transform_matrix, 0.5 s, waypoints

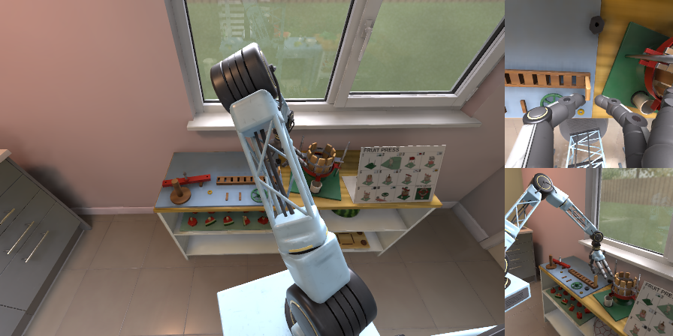R 704 -171 152, -2 -6 -100, -26 -96 6, 20, tips 0 -23 176, 30 125 157, 0 21 178, -30 125 157. Camera 17 181 919, 66 -19 -72, -28 -96 0
matrix: 0.966 -0.259 -0.017 0.704 -0.259 -0.964 -0.059 -0.171 -0.001 0.061 -0.998 0.152; gripper: 0.020; thumb: 0.000 -0.023 0.176; index: 0.030 0.125 0.157; middle: 0.000 0.021 0.178; ring: -0.030 0.125 0.157

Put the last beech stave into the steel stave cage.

matrix: 0.965 -0.261 -0.015 0.704 -0.261 -0.963 -0.059 -0.172 0.001 0.061 -0.998 0.120; gripper: 0.021; index: 0.030 0.124 0.157; ring: -0.030 0.124 0.157
